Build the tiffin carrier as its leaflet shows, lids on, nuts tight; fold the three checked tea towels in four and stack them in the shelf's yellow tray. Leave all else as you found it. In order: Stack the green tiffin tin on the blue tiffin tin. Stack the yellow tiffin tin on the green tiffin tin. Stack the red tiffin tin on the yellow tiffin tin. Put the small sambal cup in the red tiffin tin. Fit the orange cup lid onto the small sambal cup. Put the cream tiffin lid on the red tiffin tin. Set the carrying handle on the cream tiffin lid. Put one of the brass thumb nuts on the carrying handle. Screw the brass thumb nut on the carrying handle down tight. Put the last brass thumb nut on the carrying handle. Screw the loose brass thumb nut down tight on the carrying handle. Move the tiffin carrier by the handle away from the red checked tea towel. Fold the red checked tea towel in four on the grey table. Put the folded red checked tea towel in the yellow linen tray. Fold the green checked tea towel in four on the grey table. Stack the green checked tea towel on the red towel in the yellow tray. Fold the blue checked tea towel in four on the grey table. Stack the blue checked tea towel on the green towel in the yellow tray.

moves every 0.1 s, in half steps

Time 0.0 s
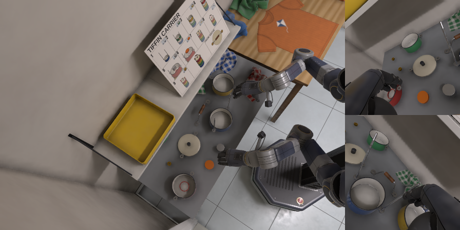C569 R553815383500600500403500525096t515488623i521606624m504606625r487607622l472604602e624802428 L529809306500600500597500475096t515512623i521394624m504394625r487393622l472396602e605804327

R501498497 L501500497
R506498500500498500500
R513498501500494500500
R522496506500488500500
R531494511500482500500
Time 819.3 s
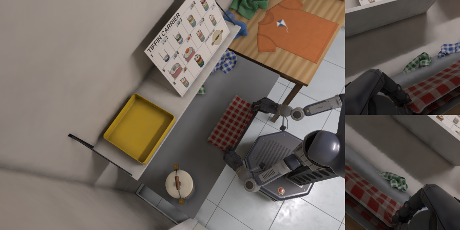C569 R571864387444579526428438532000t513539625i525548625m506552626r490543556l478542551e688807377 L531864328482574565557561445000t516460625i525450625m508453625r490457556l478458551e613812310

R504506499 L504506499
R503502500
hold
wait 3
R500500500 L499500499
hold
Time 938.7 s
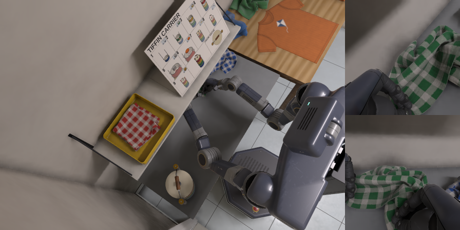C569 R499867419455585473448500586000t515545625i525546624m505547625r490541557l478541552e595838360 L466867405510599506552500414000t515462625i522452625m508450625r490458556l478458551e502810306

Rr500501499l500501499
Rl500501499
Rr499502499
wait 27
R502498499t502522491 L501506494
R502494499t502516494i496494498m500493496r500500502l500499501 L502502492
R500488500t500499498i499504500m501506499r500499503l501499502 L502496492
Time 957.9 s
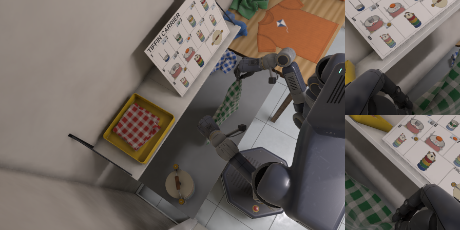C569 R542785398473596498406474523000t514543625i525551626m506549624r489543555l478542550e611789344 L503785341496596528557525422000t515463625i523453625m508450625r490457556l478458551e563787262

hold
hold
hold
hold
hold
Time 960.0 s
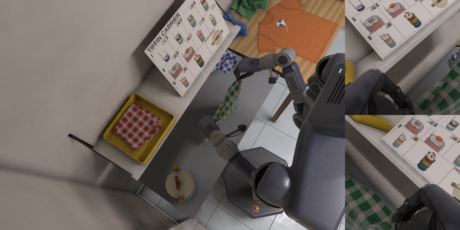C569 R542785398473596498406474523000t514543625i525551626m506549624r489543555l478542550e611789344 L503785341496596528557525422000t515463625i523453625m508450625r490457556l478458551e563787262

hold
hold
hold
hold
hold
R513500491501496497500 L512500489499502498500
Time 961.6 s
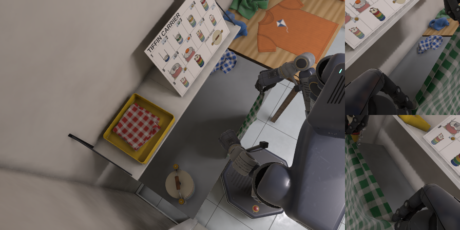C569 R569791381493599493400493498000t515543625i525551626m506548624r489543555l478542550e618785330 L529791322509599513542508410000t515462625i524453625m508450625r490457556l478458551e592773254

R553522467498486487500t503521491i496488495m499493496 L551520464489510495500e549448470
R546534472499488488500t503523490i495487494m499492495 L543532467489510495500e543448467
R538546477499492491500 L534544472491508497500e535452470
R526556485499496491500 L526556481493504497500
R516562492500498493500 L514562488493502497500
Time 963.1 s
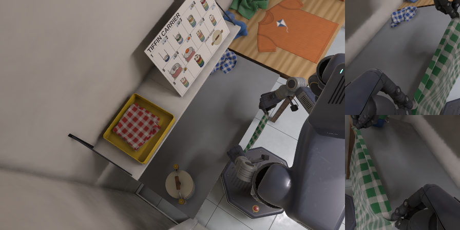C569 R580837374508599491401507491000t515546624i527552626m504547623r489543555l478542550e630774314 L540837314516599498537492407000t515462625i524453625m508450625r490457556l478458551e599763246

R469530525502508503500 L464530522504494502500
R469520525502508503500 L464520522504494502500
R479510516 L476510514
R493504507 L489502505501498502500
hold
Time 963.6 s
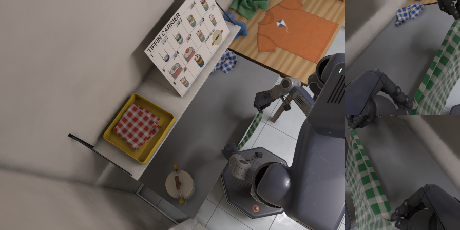C569 R575840377506599491400506496000t515546624i527552626m504547623r489543555l478542550e628777318 L535841317515599501540494408000t515462625i524453625m508450625r490457556l478458551e595769249

hold
R498500504 L493500500
R484508513501504502500 L479506509501498502500
R472514523501508504500 L467514519504494502500
R466516528501510504500 L462516523504494502500
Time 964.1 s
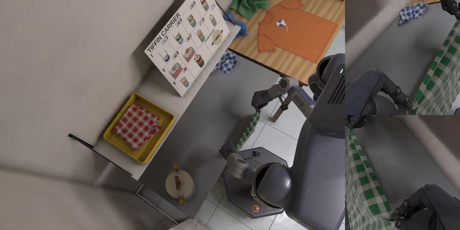C569 R571842380504600491400504499000t515546624i527552626m504547623r489543555l478542550e627778320 L531843320514599502542496409000t515462625i524453625m508450625r490457556l478458551e593771250

R463516527501508504500 L461516524504494502500
R463516527502508503500 L459514525504494502500
R463514527502508503500 L459512525504492502500e472524523
R459510529501508504500 L456510524504492502500e472522523
R459508529501508504500 L456508524504494502500
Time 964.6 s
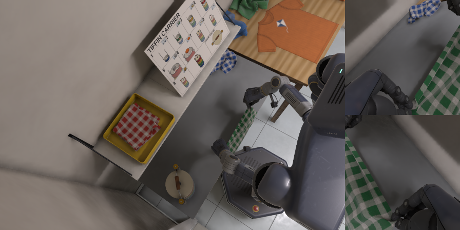C569 R561846387500600491400500506000t515546624i527552626m504547623r489543555l478542550e622782326 L520846327513599506547500412000t515462625i524453625m508450625r490457556l478458551e585777255

R458504530502506503500 L456504527504494502500
R458502530502506503500 L454500528505494504500
R456498531501504504500 L451498528505494504500
R455496530501504504500 L449496529504492502500
R455496530502504503500 L451496530504492502500
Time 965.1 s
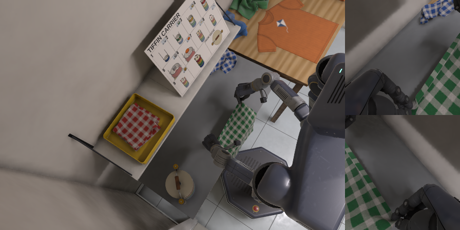C569 R549846395496600491401497511000t515546624i527552626m504547623r489543555l478542550e617786335 L508847335510599510552503415000t515462625i524453625m508450625r490457556l478458551e575783258

R457496529502504503500 L452494529504494502500
R457494529501504504500 L453494526504494502500
R457494529501504504500 L451494528504494502500
R457494529503504505500 L454494528504494502500
R458494528503504505500 L456492527505494504500
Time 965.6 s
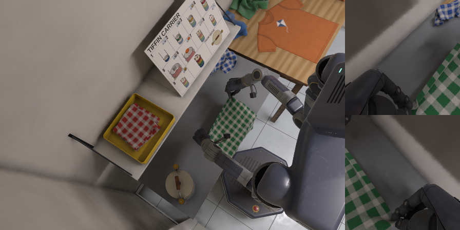C569 R536846404492599493401493514000t515546624i527552626m504547623r489543555l478542550e611788344 L496846343508599514556507417000t515462625i524453625m508450625r490457556l478458551e562787261

R462490525502502506500 L459490525505494504500
R465486523500502507500 L462486523505496504500
R468482521500502507500 L464482522505498504500
R470478520502502506500t501513495i495489496m501496498 L468478521506498506500
R472476519503500508500t501508497i495492497m501498500 L472476519506498506500
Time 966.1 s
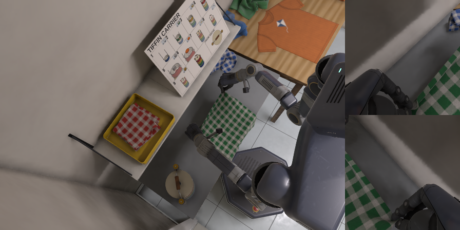C569 R526841410486599494402487516000t515546624i527552626m505547624r489543555l478542550e606789351 L486841350504598519558513420000t515462625i524453625m508450625r490457556l478458551e551789262

R476474518503500508500 L474476515506500506500
R478474517501500509500i496492497 L476474514508500504500
R477474515501500509500 L477474513508500504500
R480476513502500506500 L479476512505500504500
R485480510501500504500 L484480508505500504500
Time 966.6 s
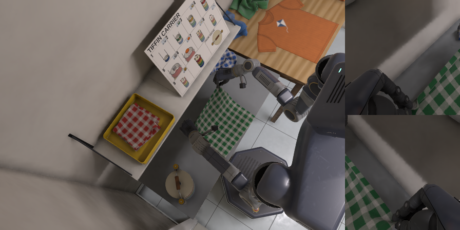C569 R520835415479598495403480515000t515545624i525551626m505548625r489543555l478542550e603789355 L479835355500597524557520421000t515462625i524453625m508450625r490457556l478458551e545789263

R492488506 L491488504
hold
hold
hold
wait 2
R512500489501502502500 L509502492
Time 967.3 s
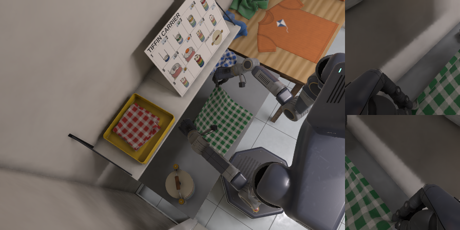C569 R519834415479598495403480515000t515544624i525551626m505548625r489543555l478542550e602789356 L478834355499597525557521421000t515462625i524453625m508450625r490457556l478458551e545789263

R523502480 L518502481501502502500
R533504471501502504500 L527502472504504502500
R540504466501504504500 L531504467504506502500
R542504462 L531506467502506503500
R541506464502502503500 L529508468504506502500
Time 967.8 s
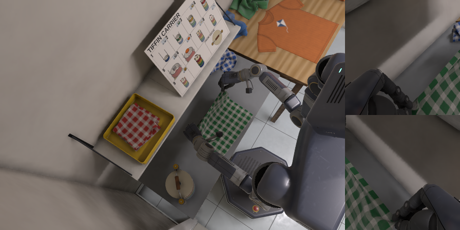C569 R526835409476597496404477518000t515544624i525551626m505548625r489543555l478542550e610789346 L484835349498596527554524420000t515462625i524453625m508450625r490457556l478458551e556788262

R539510465501504504500t502512496i497491497m500496498 L529512468504504502500
R539512465501504504500t501510496i497492497m500497498 L529514468504504502500e550490503
R538512467501502504500t501512496i496491497m500496498 L529514471
R538516467501502504500t501509496i496492497m500497498 L528518474504502502500
R538520470501502504500t501510497 L529522476504502502500
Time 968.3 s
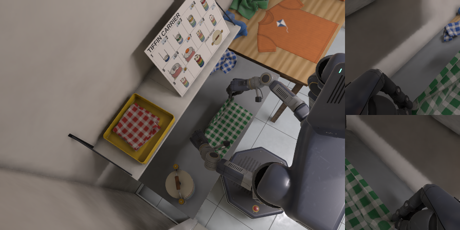C569 R537839398472596497406473520000t515545624i525551626m506548624r489543555l478542550e618786334 L493839341497595531551528419000t515462625i524453625m508450625r490457556l478458551e569786262

R536524471501502504500t501509497e515486461 L527522475504502502500
R534524472501502504500 L525522476502502503500
R534526472501502504500 L526522478502500503500
R534526472502502506500 L528524477504500502500
R533524473502502506500 L526522478505502504500
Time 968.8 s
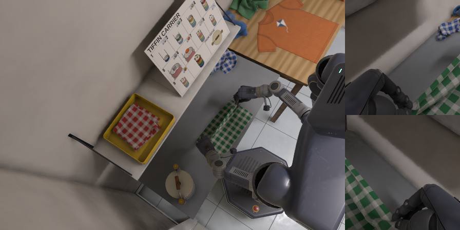C569 R546845391467594499408468522000t515545624i525552626m506548624r489543555l478542550e622782325 L500846335495594534549532419000t515463625i524453625m508450625r490457556l478458551e577782260

R528522477 L521518481
R522516483501502502500 L516514485503500501500
R512508489 L509508492
hold
R500500500
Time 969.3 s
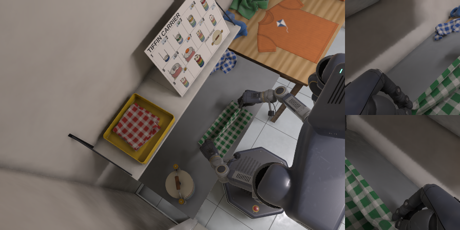C569 R551849387465594500409466523000t515545624i525552626m506548624r489543555l478542550e624780321 L503849332495593536549534420000t515463625i524453625m508450625r490457556l478458551e579781260

hold
hold
hold
R493490504 L498494501
R483480511 L495488503
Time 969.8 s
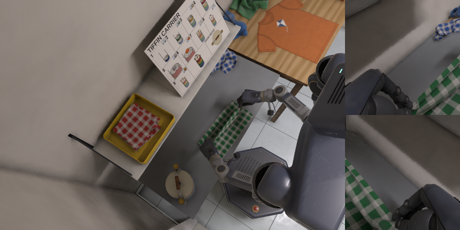C569 R550848388465594500409466523000t515545624i525552626m506548624r489543555l478542550e624780322 L503848332495593536549534420000t515463625i524453625m508450625r490457556l478458551e579781260

R476474518 L492486506
R471470522 L492486506
R471468522 L492486506
R473468520 L493486504
R481480515 L503496498
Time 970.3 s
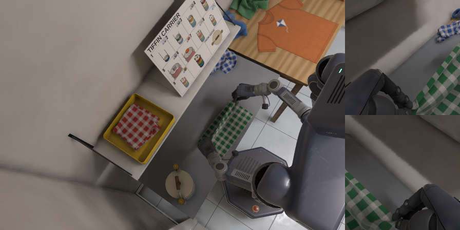C569 R542840394465594500409466523000t515545624i525552626m506548624r489543555l478542550e622783326 L501845334495593536549534420000t515463625i524453625m508450625r490457556l478458551e578782260

R492496506 L512508489
R508516494 L517514486
R520528487501500502500 L518516483
R524534482 L518520483501500502500
R522534483 L519520485
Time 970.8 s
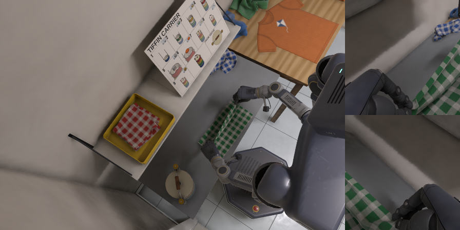C569 R545846391465594500409466523000t515545624i525552626m506548624r489543555l478542550e622782326 L505849330494593537548535420000t515463625i524453625m508450625r490457556l478458551e581780259

R524534482501500502500 L521520484501500502500
R526532481 L521522484501498502500e514492507
R527530482501502504500 L521524484504498502500
R525528483502502506500 L521524484504498502500
R526526481502502506500 L521524484504498502500
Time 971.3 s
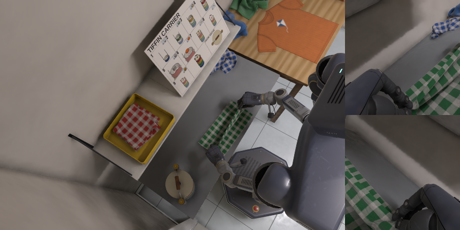C569 R552855387461592502411462524000t515545624i525552626m506548624r489543555l478542550e623781323 L511856326492592539549538422000t515463625i524453625m508450625r490457556l478458551e584778260

R526526481503502508500 L521524484504498502500
R526526481503502508500 L521524484
R526526481502500506500 L521524484501498502500
R526528481502500506500 L522524483504496502500
R524526482502502506500 L521524484e504498502
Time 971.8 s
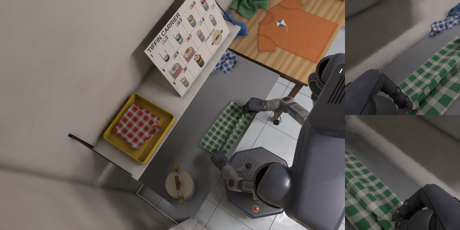C569 R558862381455589504414456524000t515545624i525552626m506548624r489543555l478542550e621780321 L516862322489590542551541424000t515463625i524453625m508450625r490457556l478458551e587777262

R523524485502502506500 L517520486504498502500
R519520485501500504500 L514516488
R509510492 L507510493
R503502498
hold
hold
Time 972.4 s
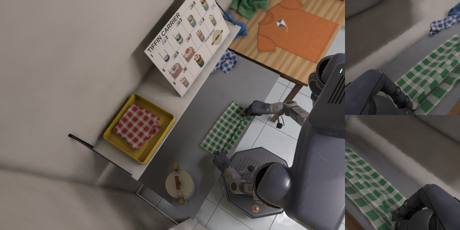C569 R561865379453588505415453524000t515545624i525552626m506548624r489543555l478542550e620781321 L518865320488590543551543425000t515463625i524453625m508450625r490457556l478458551e587777263

hold
hold
R500500500
R498502501
hold
R500500500
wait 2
R497498499t501507497i497492497m500498499r500500501l500500501 L500498500t502475490i497508496m497510495r500500501l500500501
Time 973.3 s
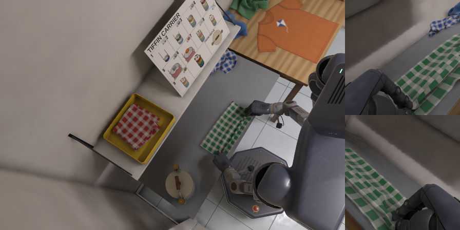C569 R561865379453588505415453524000t515545624i525552626m506548624r489543555l478542550e620781321 L518865320488590543551542425000t515463625i524453625m508450625r490457556l478458551e587777263

R494498502t501502499i498496499m500501500r500500503 L498498504t501484495i499502499m498504498r500501502l500500503
R494498502t500492500i499506500m501509501r501498507l501498505 L496498505t501499498i501490501m499493499r500502505l501502506
R494496502t500494500i498502499m501506501l501497508 L496498505t501498499i500493501m499495500r500502508l501502507
R494496502t500486500i499513499m501513501r500499504 L498496504t500508499i500485500m499487500r500502507
R494496502t500493500i499505498m500503500r500500502 L498496504t500505500i500493500m499494501l500501503
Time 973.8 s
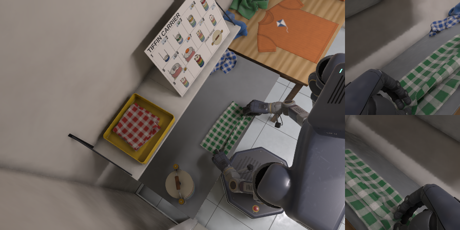C569 R559865380453588505415453524008t515536624i524559625m507558625r490541563l478539558e620781321 L517864321488590543551542425009t515464624i524441625m506441625r490460564l479460558e586778263

R494496502t500488500i499510499m500509500r500500502 L498496504t500511500i500490500m500490500r500500502
R496498501t500492500i500502500m500504500r500500502 L495496503t500504500i500497500m500497500
R499496506t501488500i500506501m500508500r500500502 L492496496t500507500i500494500m500494500r500500501
R503496512t501490500 L490496485m500497500
R510496519t500492500r500499501 L488494479t500503500i500497500
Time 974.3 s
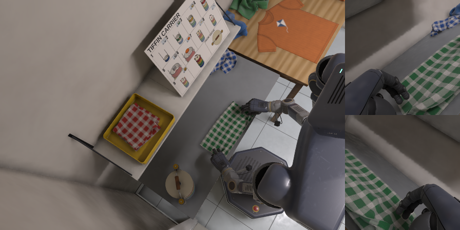C569 R559864382453588505415453524029t515523624i523567625m507567625r490541565l478539559e620781322 L515863320488590543550542425025t515473624i524433625m506433625r490460566l478461559e586778263

R516494521t500500501r500499501 L487494477
R517494522t500504501 L489494476
R518492524 L489492476
R517486522 L489484476
R516478521t500502500 L490474478
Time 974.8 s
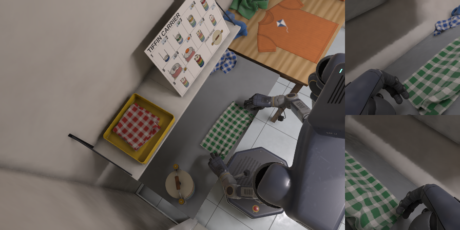C569 R563861388453588505415453524027t516525625i523568625m507567625r490540566l478539559e619782324 L512861314488590543550543425026t515474624i524433625m506433625r490460566l478461559e586778261

R514466517 L493464483
R512456511 L495456489
R510452508 L495454489
R507452507 L496456491
R505462504 L498466494
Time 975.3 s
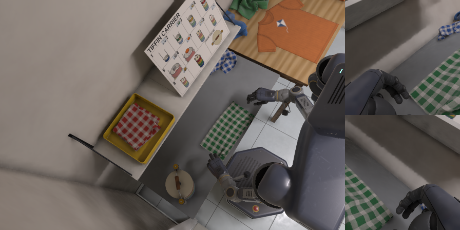C569 R567849391453588505415453524026t516526625i523568625m507567625r490540566l478539559e621780321 L511849311488590543550542425026t515474624i524433625m506433625r490460566l478461559e590774259

R502472503 L499476496
R501486502 L498488497
L499496498
R500500500
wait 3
L500500500
hold
L498502501
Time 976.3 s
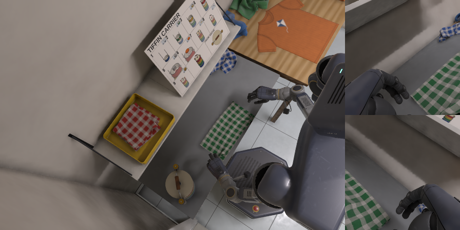C569 R567846392453588505415453524026t516526625i523568625m507567625r490540566l478539559e622780320 L510846310488590543551542425026t515474624i524433625m506433625r490460566l478461559e591774258

hold
L500500500
hold
R500498500 L502498499
Re502508496 Le506506491
R500498500e504516492 L500498500e509514489
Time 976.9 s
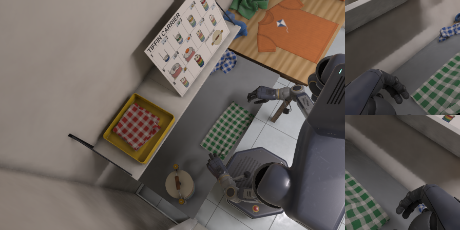C569 R567846392453588505415453524026t516526625i523568625m507567625r490540566l478539559e622780320 L510847311488590543551542425026t515474624i524433625m506433625r490460566l478461559e592774258

Re507522488 Le512518492
Re507524488 Le513520494
R502500499e507524488 Le511522495
Re505522489 L502500499e511520495
R500500500e503518493 Le507516496
